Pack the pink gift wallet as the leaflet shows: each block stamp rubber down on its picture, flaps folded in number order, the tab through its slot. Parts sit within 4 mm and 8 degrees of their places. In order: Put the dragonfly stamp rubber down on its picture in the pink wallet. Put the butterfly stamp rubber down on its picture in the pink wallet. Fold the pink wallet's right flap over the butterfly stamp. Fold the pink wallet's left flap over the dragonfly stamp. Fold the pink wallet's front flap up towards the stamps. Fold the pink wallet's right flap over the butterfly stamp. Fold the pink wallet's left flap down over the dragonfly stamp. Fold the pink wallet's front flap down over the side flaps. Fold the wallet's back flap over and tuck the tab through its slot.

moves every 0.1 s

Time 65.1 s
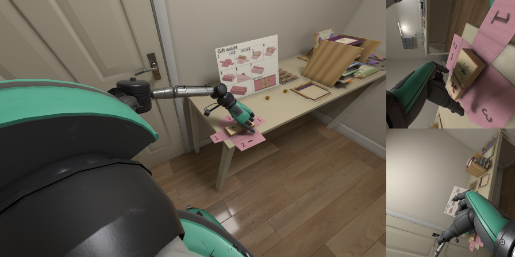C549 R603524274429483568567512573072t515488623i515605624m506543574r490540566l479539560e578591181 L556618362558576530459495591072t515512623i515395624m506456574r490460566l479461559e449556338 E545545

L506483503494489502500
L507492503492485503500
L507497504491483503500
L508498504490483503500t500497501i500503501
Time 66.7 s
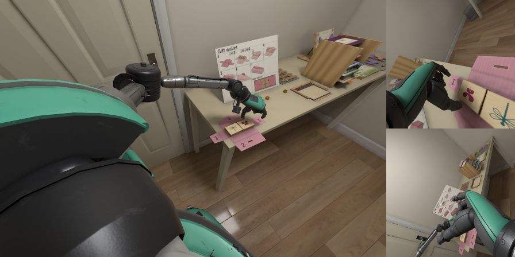C549 R593533287434503575575513565072t515488623i515605624m506543574r490540566l479539560e580590180 L566615367515597517402512519050t515498624i515409625m506456575r491460566l479461559e459547341 E545545

R467525536486507487500t500502501i500493502 L507500504491482503500t500495496i500505494
R468525535486507486500t500509502i500486503m500500498r500501498l500500499e509495521 L507500505491482503500t500495493i500505492
R469527535487506485500t500503501i500499500m499500500r500501500l501500500 L506501505491483504500t500496494i500504493
R469528534487505485500t500506501i500502499m500500501l501500500 L507501505491483503500t500496493i500504492
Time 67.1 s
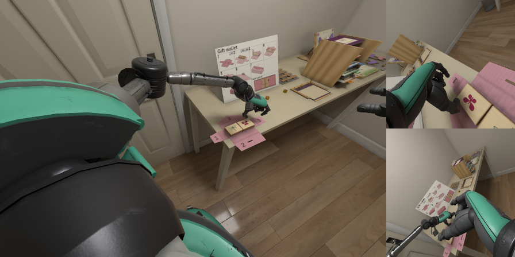C549 R580545302444530577582509556059t515494625i515592627m506543574r490540566l479539559e583588187 L568615369507599507401508493040t515492618i515417616m506456575r491460566l479461559e464544341 E545545

R469530534487505484500t500504500i500506498m500500501r500500501 L507502505491483503500t500495492i500503495
R470531533488505484500t500506499i500501498 L508503505491482503500t500495498i500502500m500500499
R470534533489503483500t500509499i500497498 L509503506491482503500t499499497i500501497
R471536532490502482500t500510499 L509503507491483502500t501496494i501504495
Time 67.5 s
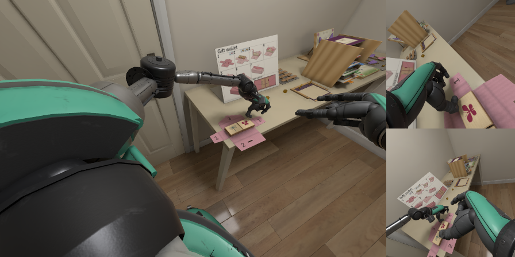C549 R568559315457554573586499552050t515502624i515591626m506543574r490540566l479539560e583587200 L572617370503600495405501468034t515487613i515420612m506456574r491460566l479461559e470544341 E545545

R472539531492502481500t500505500i500493499 L510505507491483502500t501497494e520500496
R473541530494501481500t500506500 L511507507491483502500t501495495i501504497m500500501e522501495
R475543528495500480500t500506500i500494500 L512509508491483502500t500496498i500504499e525504493
R477545526497500480500t500508500i500493500 L513512509491483502500t500495499i500505500
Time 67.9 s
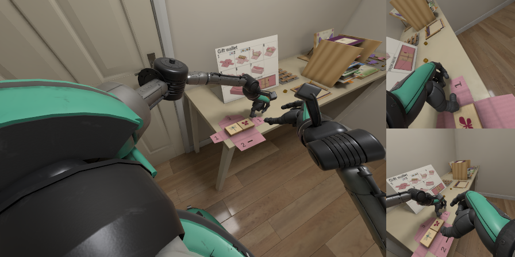C549 R559577327475569567583480552039t515510624i515585625m506543574r490540566l479539560e579588210 L576620373503598482415493447026t516482606i516425607m506456575r491460566l479461559e479545338 E545545

R479546525499500480500i500493500 L513511509493487502500t501496500i501505500
R480548523501499480500t500509500i500490500m500500498r500500498l500500499e484507509 L511509507496491501500t501497500i501505500
R482549521502499480500t499500500i500499500m500500499r499500500l499500500e484507507 L506506504498496500500t500498500
R483550520503500480500t500504500i500495500m500500501r499500500e482508507 Lt500498500i500502500
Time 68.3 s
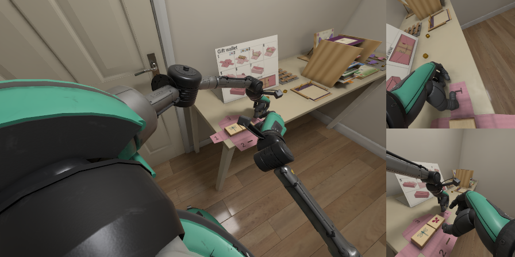C549 R552597336494573568574457552029t515516624i515577625m506544573r490540565l479539559e572591214 L580624375504597476422488439019t517478606i517431607m506456575r491460566l479461559e488548334 E545545

R484552519504500481500t500507500i500495500m500500501r500500501e479508509
R486551518505500482500t500511500i499488500l501500500e478507510 Lt500500499i500501500m500500499
R489542515505500486500t500511500i500488500l501500500e480505510 Lt500498499i500504499m500500498r499500498l500499499
R492529511504500490500t500506500i500493500e485503509 Lt500501500i500501500m500501500r499500500l500500501
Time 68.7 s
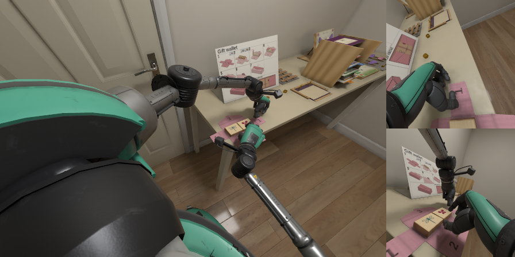C549 R547615343510569572562439550012t515527624i515566626m506543574r490540566l479539560e564594218 L580624375504597476422488439016t517476606i517433607m506456573r490460565l479461559e488548334 E545545

R496514505t501512497i502488496m500500498r500500498l500500498 Lt500497500i500503499m500500499r500500499l500500499
R499505501t500499500i500498500m500500501r499500500l501500500 Lt501499501i500498501m500500501r500500501l500500501
Rt500499500i500499500m500500501r500500501l500500501
Rt501511497i502489497m500500499r500500499l500500499
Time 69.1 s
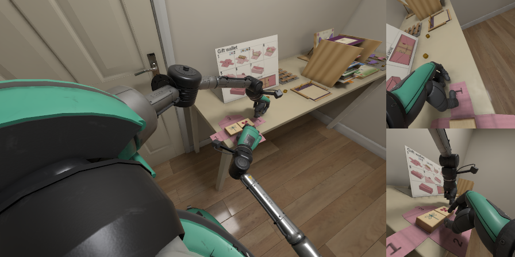C549 R546618344512568573560437549007t515530624i516561625m506543574r490540566l479539559e562594220 L580623375504597476421488439015t517475606i517432608m506456574r490460566l479461559e488548334 E545545

Rt500500501i500501501m500501500r501500500l500500501 Lt500501500
Rt500504499i500497499m500500499l501500500
Rt501511496i501490496m500500498r500500498l500501498
R501499500t500498501i499504501m500500501r500500501l500501500
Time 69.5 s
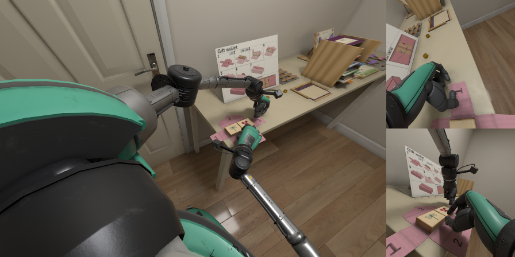C549 R546618344512568573560437549000t516539621i517552622m506544572r490540565l479539558e562594220 L580623375504597476421488439017t517475606i517431608m506456574r490460566l478461560e488548334 E545545

Rt499495502l500500501
Rm500500502l500500501
Rl500499501
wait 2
R500503499 L500502499
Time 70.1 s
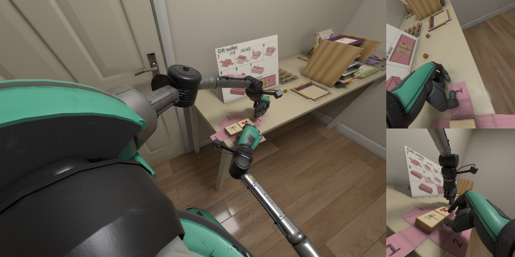C549 R547618344512568573560437549006t515531624i516562625m506544575r491540566l478539560e562594220 L580623375504597476421488439017t517475606i517431608m506456574r490460566l478461560e488548334 E545545

R499507498 L500504498500499500500
R498512497500501500500 L499507498
R498514496 L499508497
R498513496 L499507498
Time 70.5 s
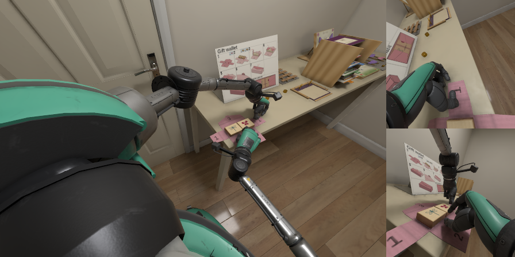C549 R546622343513568573561437548006t515531624i516562625m506544575r491540566l478539560e560595219 L580626375504597476422488438017t517475606i517431608m506456574r490460566l478461560e488549334 E545545

R499510497 L501505498
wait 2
R500502500
Rt499496501
hold
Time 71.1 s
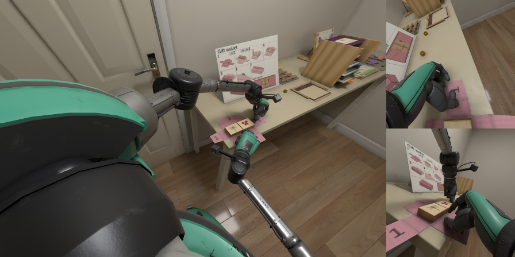C549 R546624342513567573561437548003t516534624i516562625m506544575r491540566l478539560e560595219 L580627374504597476422488439017t517475606i517431608m506456574r490460566l478461560e488550334 E545545

Rt499495501 L500501500
Rt499494501 L500502500
L500502500
Rt499493502 L500503500
hold
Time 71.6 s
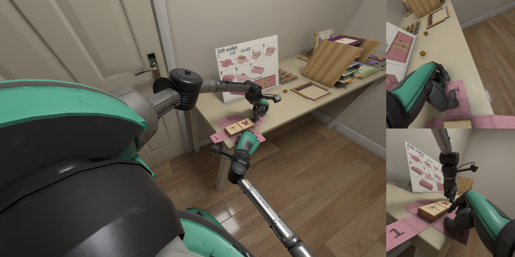C549 R546624342513567573561437548004t516534624i516562625m506544575r491540566l478539560e560595219 L580628374504597476422488438016t517475606i517432607m506456574r490460566l478461560e489551333 E545545

Rt498493502 Li499499500
Rt498492501
Li499498501
Rt498491501
L498502500
Rt498491502 L496502499
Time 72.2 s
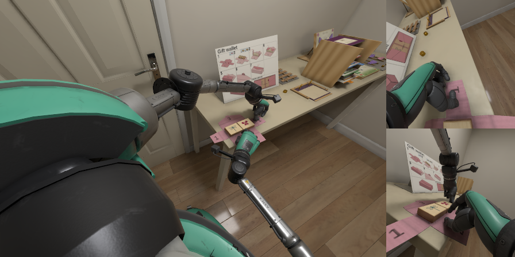C549 R546624343513567573560437548004t516533624i516562625m506544575r491540566l478539560e560595219 L580628374504597477422489439016t517475606i517432607m506456574r490460566l478461560e489551334 E545545

R499503500t498490502 L494502499500499501500i499498502
R498504499 L494503499
L494502499i499499501
L495500499
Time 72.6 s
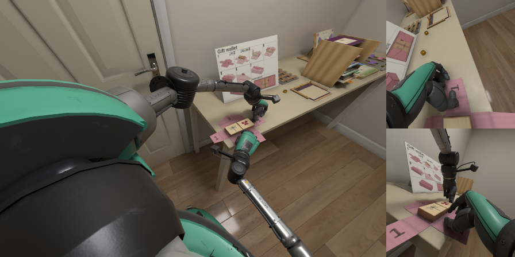C549 R545624342513567573560436548004t516534624i516562625m506544575r491540566l478539560e560596219 L578628374504597477422489438018t517475606i517429608m506456574r490460566l478461560e486550335 E545545

Rt497488502 L496498499
L498494500i500501500
Rt497487502 L498491500i500503500
L497489499i500504499
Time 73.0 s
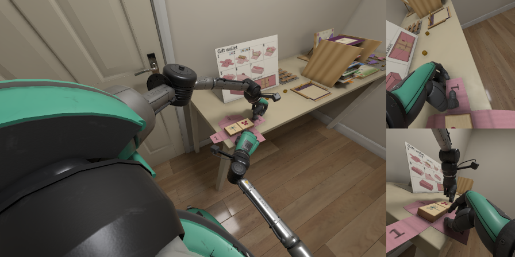C549 R545624342513567573560436548004t515534624i516562625m506544575r491540566l478539560e560596219 L578625373504597477423488438019t517476606i516427609m506456574r490460566l478461560e485548336 E545545

L495490498
Rt497486502 L494490498i501505498
L493490497i501506498
L492492496i501506498
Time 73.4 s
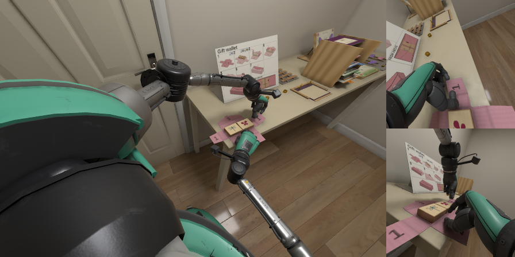C549 R545624342513567573561436548005t515533624i516562625m506544575r491540566l478539560e560596219 L576620373504597477423489438018t517476606i517429608m506456574r490460566l478461560e481545338 E545545

Rt497486502 L491494496i501506498e489491505
L491496495i501506499e490492504
L491497495e489494503
L491499495i500504500e490496503
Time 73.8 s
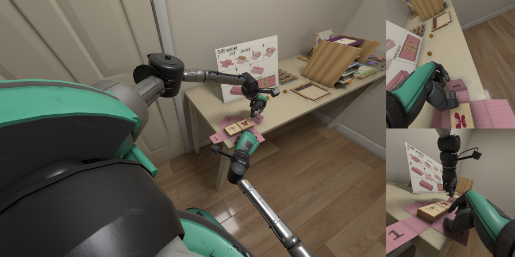C549 R545624342513567573561436548006t516532624i516562625m506544575r491540566l478539560e560596219 L573618372504597477423489438016t517476606i518433606m506456574r490460566l478461560e477542340 E545545

L492499496i500502501
Rt496486502 L497497498
Rt496485502 L504494501t500502500i499497502
L511496504499501501500i499495502
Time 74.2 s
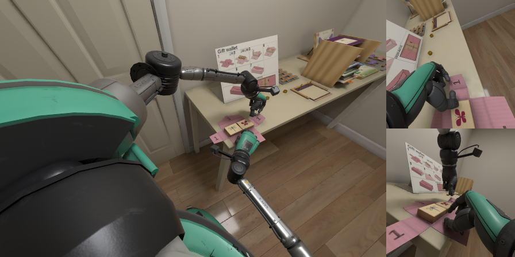C549 R545624342513567573560436548005t515532624i516562625m506544575r491540566l478539560e560596219 L572615371504597477422488438016t517476606i517433607m506456574r490460566l478461560e475541340 E545545

L513500506499502501500
L511505505499502501500t499505500i499493500
L508507504499502501500t500502500i500497500
L506508503499503502500t499506500i499493499
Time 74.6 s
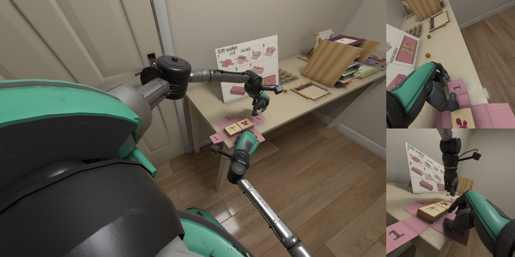C549 R545624342513567573560436548006t515532624i516562625m506544575r491540566l478539560e560596219 L576617373501597475421486441023t517480606i517427608m506456574r490460566l478461560e481543338 E545545

L504508502499503502500t500502500i500498500
Rt497484502 L502508501499503502500t499507503i499493503
L500507501499503501500t500502501i500498500
Rt496484502 L499506501499504502500t499507507i499493507
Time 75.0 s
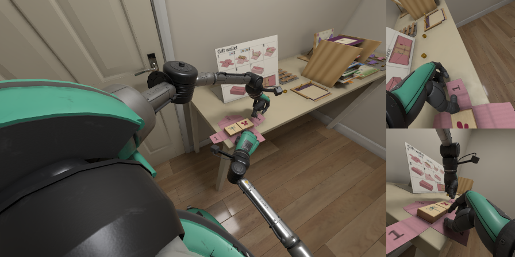C549 R545624342513567573561436548006t515532624i516562625m506544575r491540566l478539560e560596219 L577620373498596474419483444031t516485608i516421610m506456574r490460566l478461560e486546336 E545545

L496505501499503502500t499504504i499496504
L496502501499503502500t499508510i499493510
L496499500498504502500t499502503i500498502
L494496499498505503500t500505507i500494509
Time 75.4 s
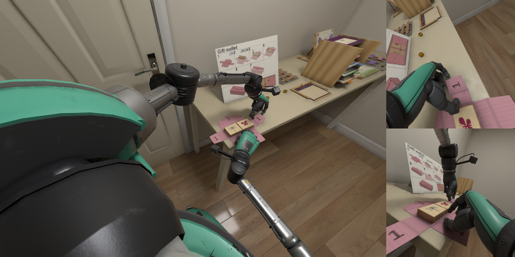C549 R545623342513567573560436548006t515532624i516562625m506544575r491540566l478539560e560596219 L575621373493596472416479449041t515491617i515415617m506456574r490460566l478461560e487547335 E545545

L491495499498505503500t500502504i500499503
L490495499498506504500t500505507i500496507
L491496499497507505500t501502504
L491495499497507505500t501501503
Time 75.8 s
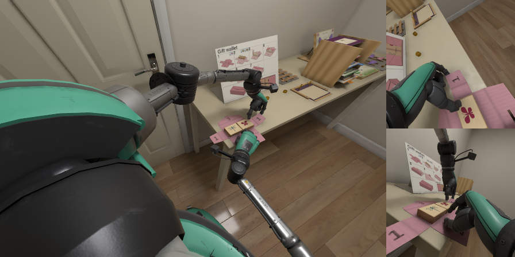C549 R545623342513567573560436548006t515532624i516562625m506544575r491540566l478539560e560596219 L571619372485594470414473458048t516496624i515410625m506456574r490460566l478461560e487547335 E545545

L490494499497507504500t502501501
L489492498497505503500
L489490497498503502500t499501500
L490488496
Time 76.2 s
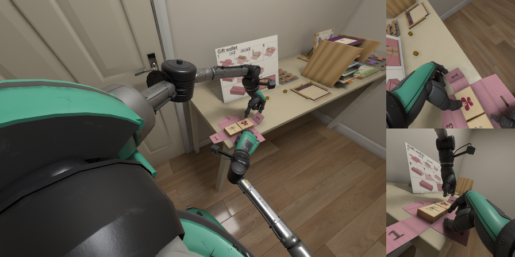C549 R545623342513567573560436548006t515532624i516562625m506544575r491540566l478539560e560596219 L566615371480593468412469464049t516497624i515410625m506456574r490460566l478461560e485545336 E545545

L490487496500501501500t498500500
L490486495e484488507
L488488495e482488507
L486490494
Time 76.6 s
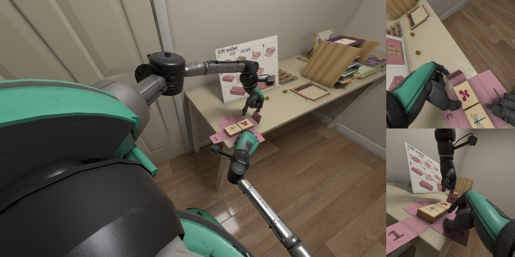C549 R545624343513567573561436548006t515531624i516562625m506544575r491540566l478539560e560596219 L563611369479593469412468465049t515497624i515410625m506456574r490460566l478461560e478541339 E545545

L484493493
L484494493499500501500
L484496493498500502500
Rt496485502 L484499493498500502500
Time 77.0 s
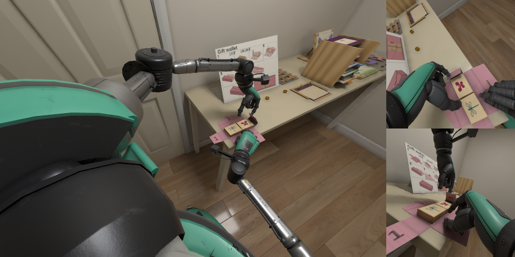C549 R545624342513567573560436548006t515532624i516562625m506544575r491540566l478539560e560596219 L556608367478592468412467465049t515497624i515410625m506456574r490460566l478461560e470539342 E545545

L484501493498501502500
L486504494
L491506496499500502500
R500502499 L496507498499500502500
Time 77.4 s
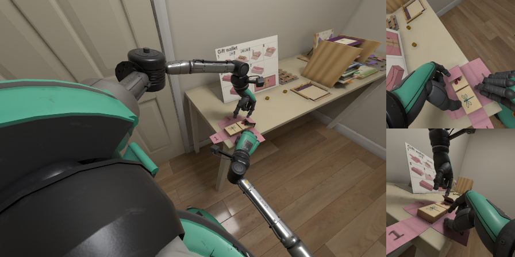C549 R545624342513567573560436548006t515532624i516562625m506544575r491540566l478539560e560596219 L551609364476591467413464466049t515497624i515410625m506456574r490460566l478461560e465539342 E545545

R499498499 L499507500499501502500
R496494498499499500500 L501507501499501502500i500499500
R492493496499497499500t497488501 L502505501
R484493493499494498500t499492501 L502502501
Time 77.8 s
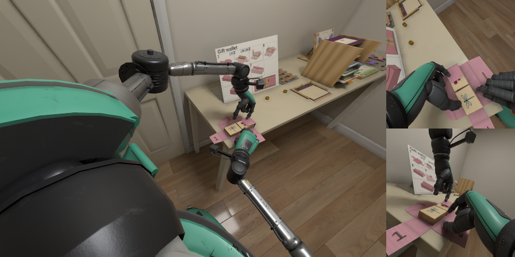C549 R543621341511568573559436550017t512521626i516562625m506544575r491540566l478539560e560596218 L551612364474590466414462467049t515497624i515410626m506456574r490460566l478461560e467540342 E545545

R477494490499492498500t500497500e507500494
R471497488499490498500t501504500
R469499488499489498500t503511499
R465502487499488498500t503511498
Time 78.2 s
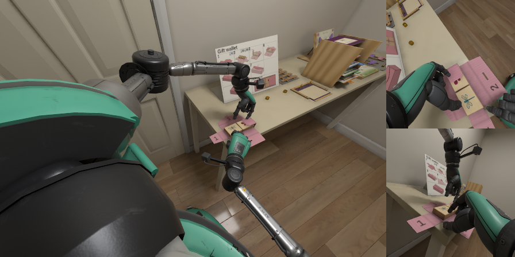C549 R533620337504568573551436557015t513523626i516562625m506544575r491540566l478539560e562596215 L551612364474590466414462467049t515497624i515409626m506456574r490460566l478461560e467540342 E545545

R465503487499488497500t502509498
R468504490499490498500t501504499e501500498
R475505493499493498500
R483508497500496499500
